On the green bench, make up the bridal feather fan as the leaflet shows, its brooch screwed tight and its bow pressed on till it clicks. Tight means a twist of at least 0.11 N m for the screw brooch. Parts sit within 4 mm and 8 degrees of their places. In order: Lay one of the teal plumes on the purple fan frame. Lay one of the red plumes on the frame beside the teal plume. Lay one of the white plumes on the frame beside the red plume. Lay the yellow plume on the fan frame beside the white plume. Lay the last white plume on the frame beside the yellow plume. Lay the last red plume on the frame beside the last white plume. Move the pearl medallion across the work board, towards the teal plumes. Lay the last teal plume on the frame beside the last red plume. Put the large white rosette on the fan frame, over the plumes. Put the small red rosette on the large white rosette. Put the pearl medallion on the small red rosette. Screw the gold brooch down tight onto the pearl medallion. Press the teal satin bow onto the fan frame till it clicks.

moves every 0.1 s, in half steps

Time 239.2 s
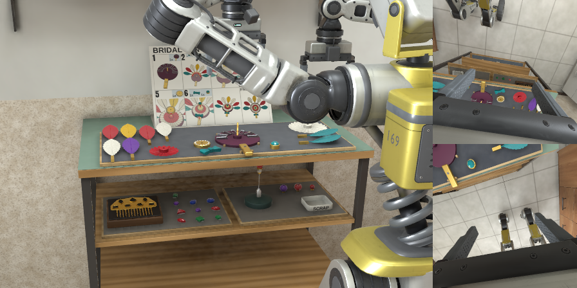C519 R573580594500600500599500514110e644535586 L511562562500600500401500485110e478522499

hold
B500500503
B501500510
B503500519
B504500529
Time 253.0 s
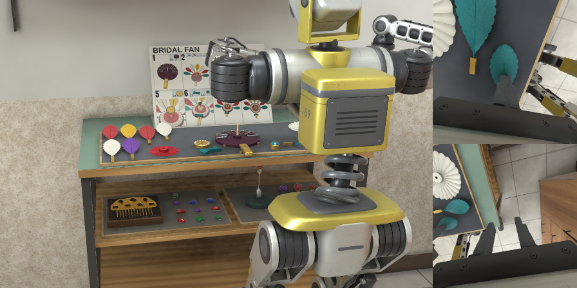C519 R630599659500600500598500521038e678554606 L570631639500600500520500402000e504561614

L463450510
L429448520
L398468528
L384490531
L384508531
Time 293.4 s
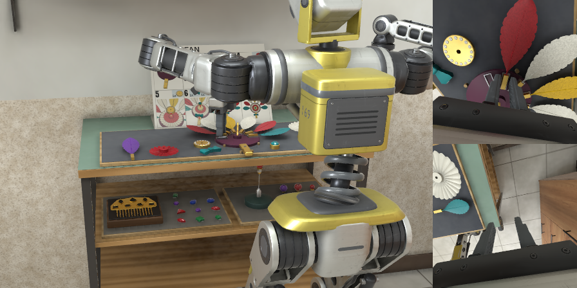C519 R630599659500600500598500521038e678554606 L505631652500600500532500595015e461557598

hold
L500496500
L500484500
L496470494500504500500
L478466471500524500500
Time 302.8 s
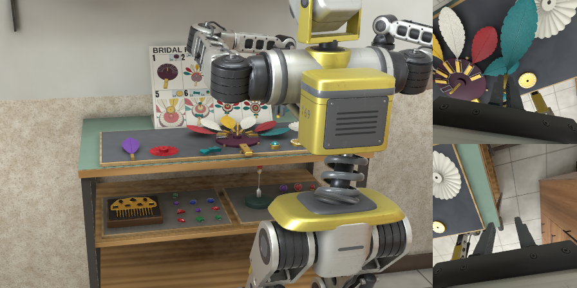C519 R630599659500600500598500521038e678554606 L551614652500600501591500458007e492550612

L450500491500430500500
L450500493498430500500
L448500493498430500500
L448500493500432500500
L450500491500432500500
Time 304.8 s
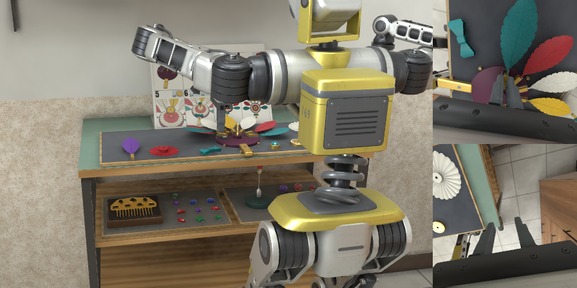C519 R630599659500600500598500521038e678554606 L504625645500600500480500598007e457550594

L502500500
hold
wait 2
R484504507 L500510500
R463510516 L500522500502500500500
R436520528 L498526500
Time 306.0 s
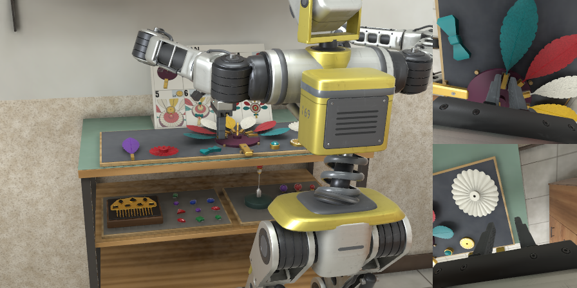C519 R598609673500600499598500520038e654554628 L505631645500600501480499598015e458552595

R401552542 L498484498
R422562533 L492470496
R453556521 L469462482
R479544511 L442464466
R496524504 L419478451
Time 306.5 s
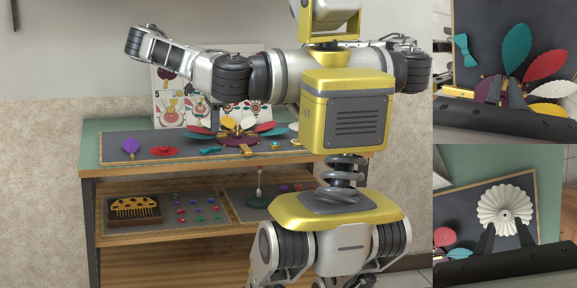C519 R580623681500600500598500520038e636561636 L498624641500600501480499598015e452549588

L403494442498500500523e441500416
L397504440e445502409
L399504440
R500498500500502500500 L409504444
L421504453
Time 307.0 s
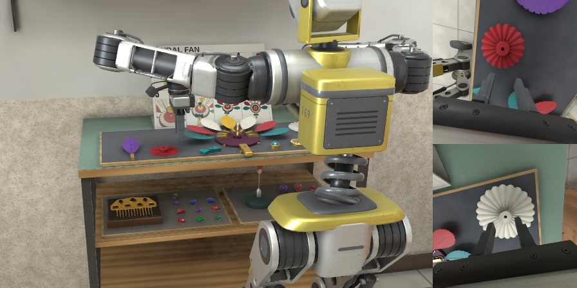C519 R580624681500600500598500519038e636562635 L471623625500600500480500598038e438551563

L442502466
L463502478
L483502489
L494500498
hold
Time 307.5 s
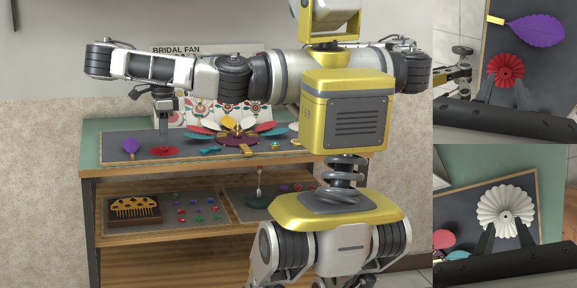C519 R580624681500600500598500519038e636562635 L462624619500600500481500598038e435553554

hold
hold
hold
R502516502
R504530504
R502540502e494512502
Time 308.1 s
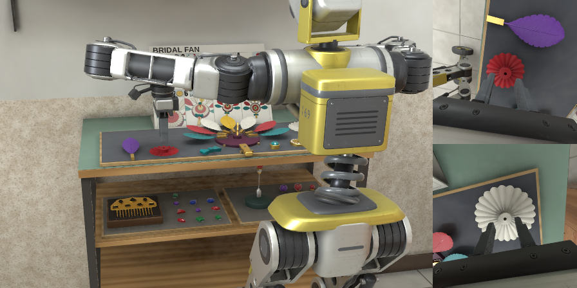C519 R580627681500600500598500519038e635563636 L462624619500600500480500598038e435553554

R500540500
R500526500
R502512500500500500497
R500502500500500500496
hold
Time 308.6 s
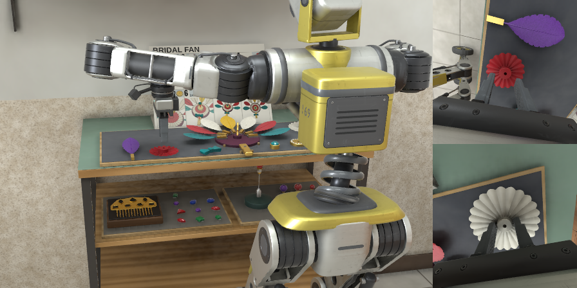C519 R580633681500600500598500519034e635565636 L462624619500600500480500598038e435553554

R500500500500500500497
hold
R500500500500500500497
hold
R500500500500500500497
hold
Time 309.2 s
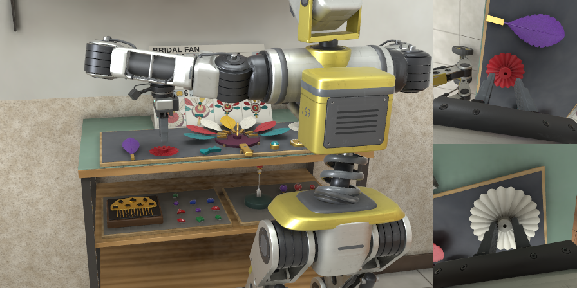C519 R580633681500600500598500519027e635565636 L462624619500600500480500598038e435553554

hold
R500496500500500500496
R500480500500500500509
R496458498
R475436486500500500497
R450426473500500500509
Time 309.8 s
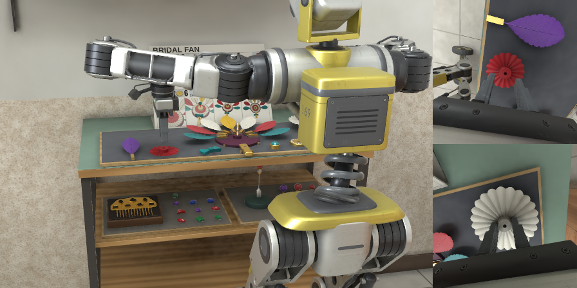C519 R578624680500600500598500519026e635562636 L462624619500600500480500598038e435553554

R417442455e457466507
R391468441
R380486435
R378496435 L500500500
R380502433e406498498
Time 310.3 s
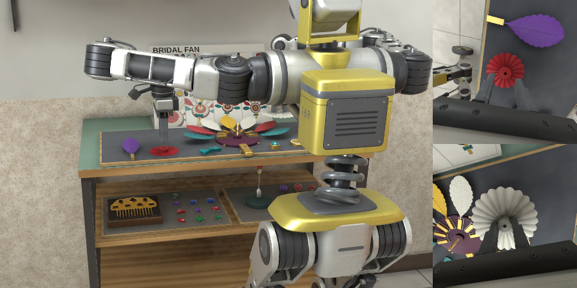C519 R549616664501600500598499519026e616557638 L462624619500600500480500598038e435554554

R382502435
R387500439
R397502444
R422500457
R452500473
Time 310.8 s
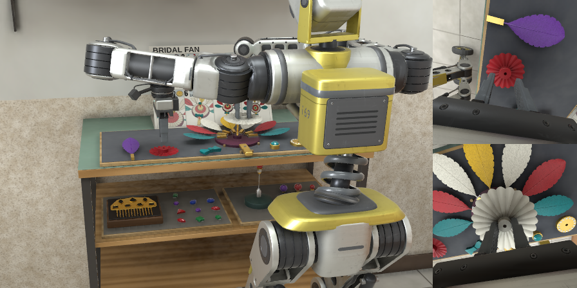C519 R521616649501600500598499519026e591558633 L462624619500600500480500598038e435553554

R477502487
hold
hold
hold
hold
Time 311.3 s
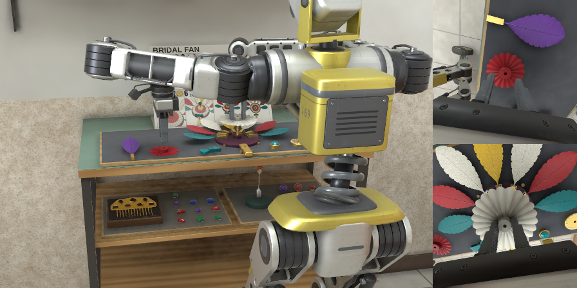C519 R518616647500600500598500519026e588558632 L462624619500600500480500598038e435553554

R502508502500500500497
R502516502500500500496
R502518500500500500509e502502500
R500520500
R500530500
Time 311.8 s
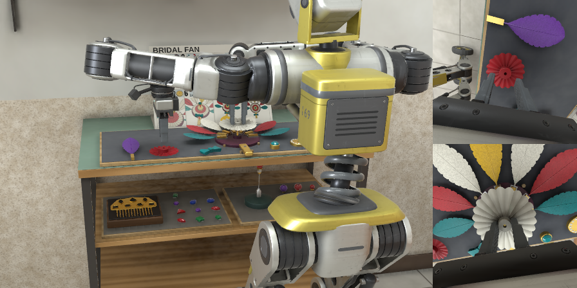C519 R518621647500600500598500519025e589560633 L462624619500600500480500598038e435554554

R500540500
R500538500
R500528500
R500516500
hold
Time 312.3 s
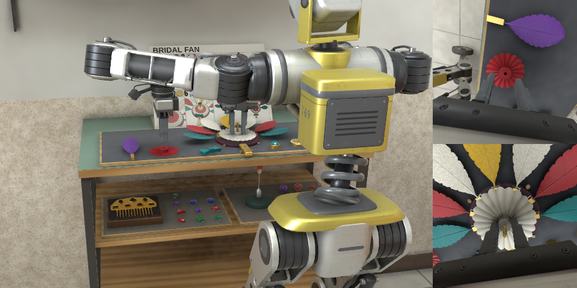C519 R518629647500600500598500519025e588564632 L462624619500600500480500598038e435553554

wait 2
R500498500500500500515
hold
R500500500
hold
R500492500
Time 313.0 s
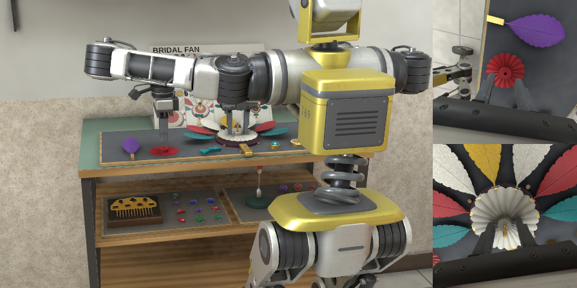C519 R518628647500600500598500519040e588564632 L462624619500600500480500598038e435554554

R500474500
R508450498
R524430495e527458512
R557440489e563458520
R597472484e603478526
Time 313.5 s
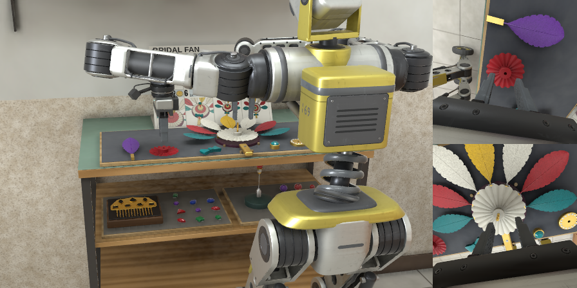C519 R524615646500600500598500519040e596556635 L462624619500600500480500598038e435553554

R621504479500500500530e627494522
R627520480
R622532477
R609538479
R589538483
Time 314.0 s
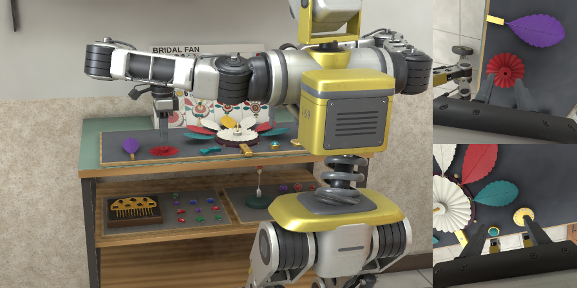C519 R557620640499600501598501519070e629558637 L462624619500600500480500598038e435554554

R561528490
R534516494
R514508497
hold
hold
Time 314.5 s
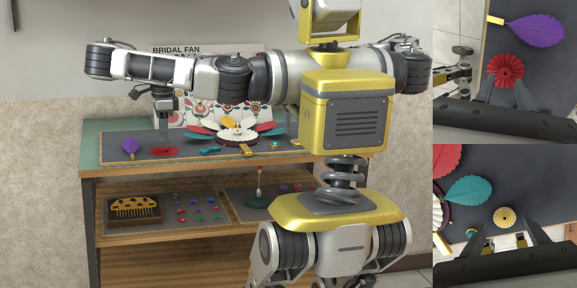C519 R566625639500600500598500519070e637560635 L462624619500600500480500598038e435554554

hold
L498514500
L498530502
L498540502
L500538500
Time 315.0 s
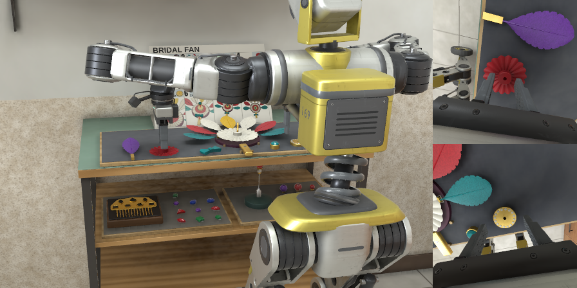C519 R566625639500600500598500519070e637560635 L461631620500600500480500598038e435555555

L500526500e502502508
L500510500502500500497e502494504
R500500500 L500502502e500496500
L500500500500500500497
hold
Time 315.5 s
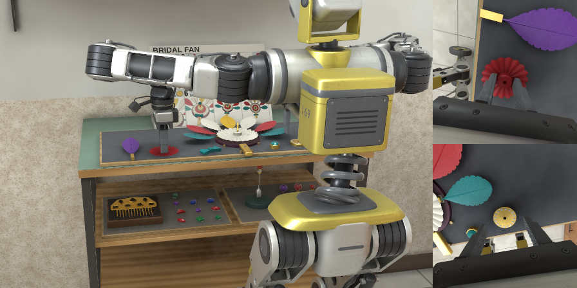C519 R566624639500600500598500519070e637560635 L461633620500600500480500598032e435555556

L500500500500500500497
hold
L500500500500500500497
hold
L500496500
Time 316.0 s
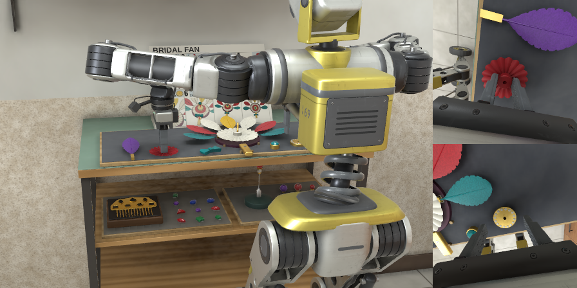C519 R566625639500600500598500519070e637560635 L461633620500600500480500598027e435555556

L500482500
L504464502
L518442507
L535426516500498500500
L568440534500496500500
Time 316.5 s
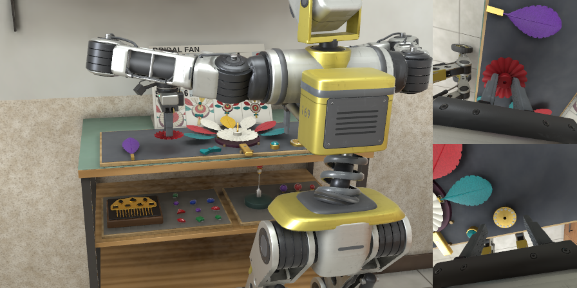C519 R566624639500600500598500519070e637560635 L467619622500600501479499598027e436552557

L599464548500494500497e533466586
L613484555498492500496e546470603
L613494557500492500509e554478601
L613500557500494498500e562486598
L613502555500494498497e571490592
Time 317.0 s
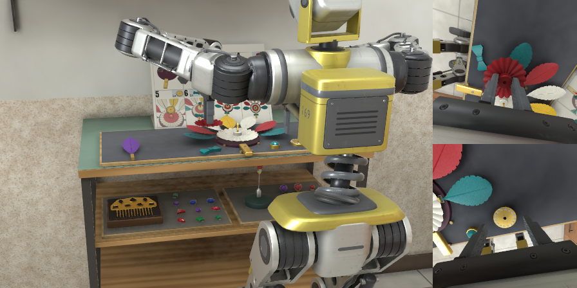C519 R566624639500600500598500519070e637560635 L498616638500600500473500596026e449545583

L607502551500494500496
L593500546502494500509
L568502534
L543500523502496498497
L521500511500498498496
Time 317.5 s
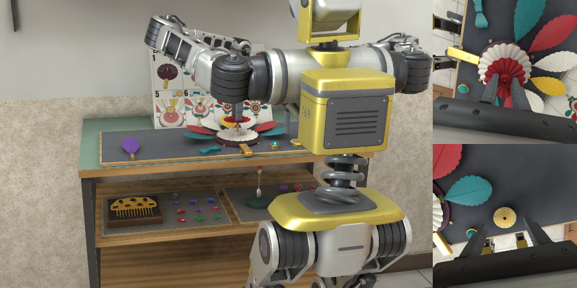C519 R566625639500600500598500519070e637560635 L518616647500600500468500595024e465544599

L506500502500500500509
hold
L498500500500500500497
L498500500500500500509
hold
hold
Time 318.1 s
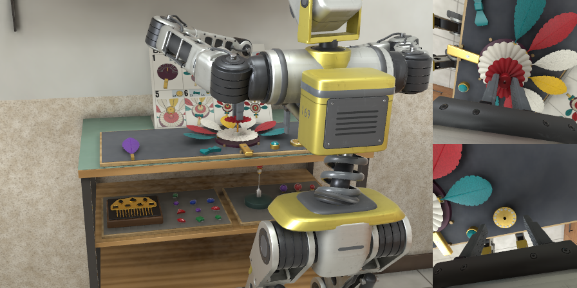C519 R566625639500600500598500519070e637560635 L518616647500600500469500595024e466545600

L498508500
L498516500
L498518500
L500516500
L500522500
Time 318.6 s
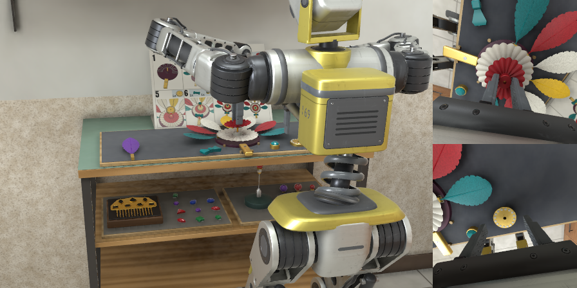C519 R566624639500600500598500519070e637560635 L517620647500600500469500595024e466546600

L500528500
L500526500
L500522500
L500512500
L500504500
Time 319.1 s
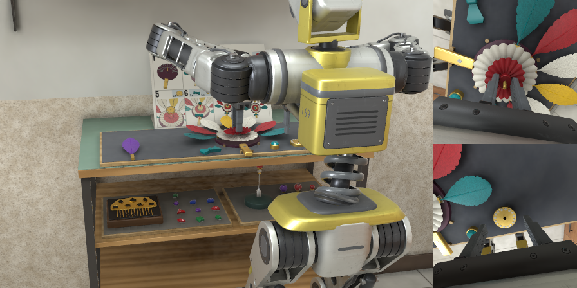C519 R566624639500600500598500519070e637560635 L517626647500600500469500595024e466549601

hold
hold
L500500500500500500516
hold
hold
hold
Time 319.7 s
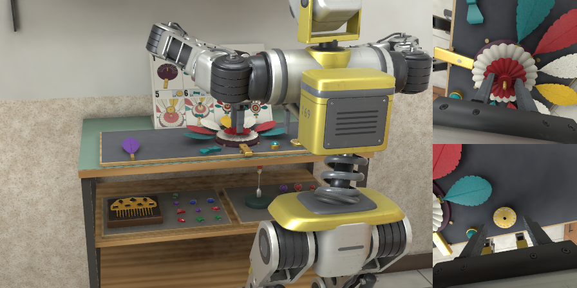C519 R566625639500600500598500519070e637560635 L517626647500600500469500595040e466549601

L500490500
L500470500
L482454495
L451450483
L418460471
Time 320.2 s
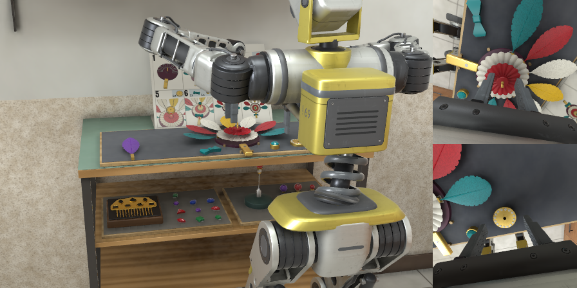C519 R566625639500600500598500519070e637560635 L510616645500600501469499595040e462545597

L388482463
L374494458e425500413
L370494456e433506410
L370488456e443508408
L372482458
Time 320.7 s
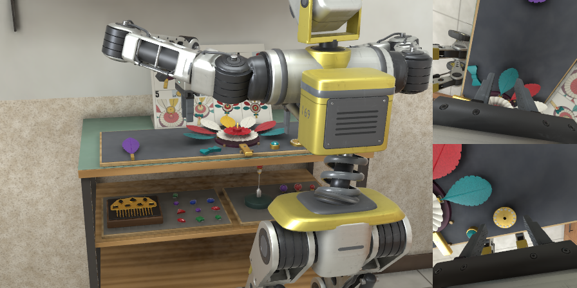C519 R566625639500600500598500519070e637560635 L475613633500600500469500595040e443546573

L374472458
L374462458
L380458461
L390456465
L409462472
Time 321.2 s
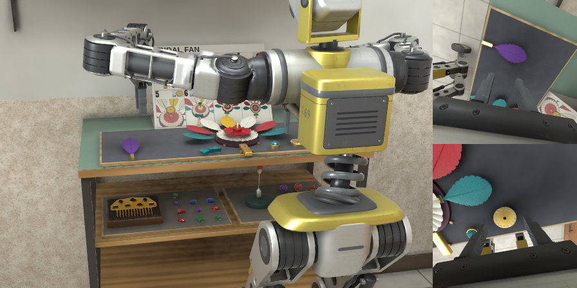C519 R566624639500600500598500519070e637560635 L443602622501600500469500595040e435550551

L437474480
L465484488
L486494495
hold
hold
hold
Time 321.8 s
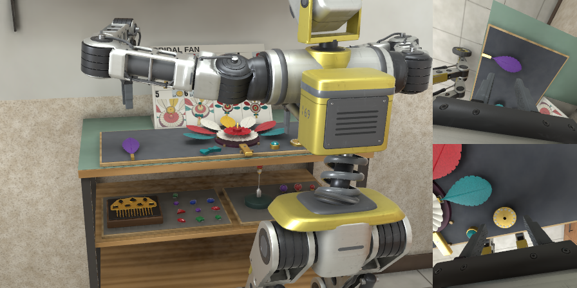C519 R566625639500600500598500519070e637560635 L436599620500600500469500595040e434550548

hold
L502500502
hold
hold
hold
R500514500500498500500
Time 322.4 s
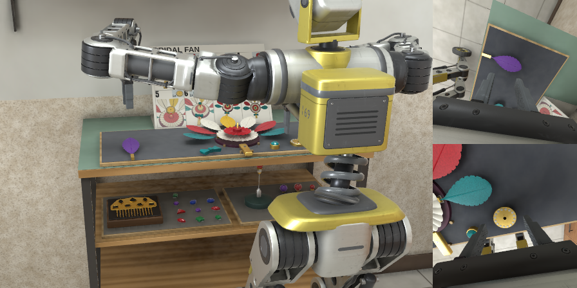C519 R565625639500600500598500519070e637560635 L437599620500600500469500595040e434550548

R500530498
R500540498
R500540498
R500526500
R498510500500500500477
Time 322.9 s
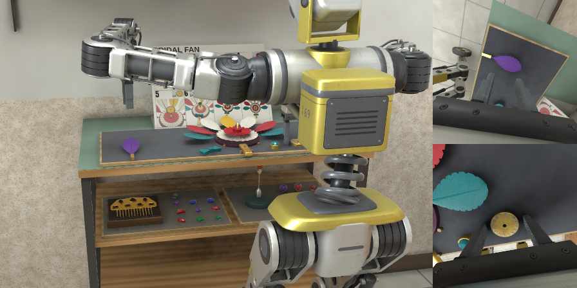C519 R565633639500600500598500520065e636565635 L437599620500600500469500595040e434550548

hold
R500500500
hold
R500498500e500492500
R500482500e502486500
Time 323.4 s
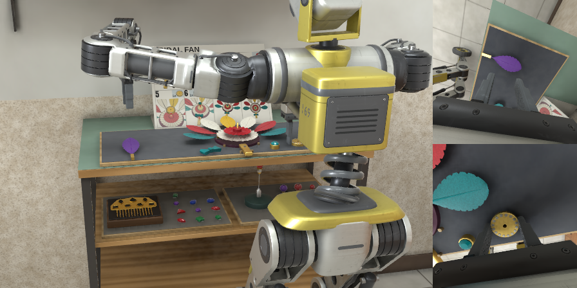C519 R565633639500600500598500520049e636564635 L437599621500600500469500595040e434550548

R498464500e498478502
R484440503 Le502498502
R463422508
R427438514500502500500
R393466520498506500500
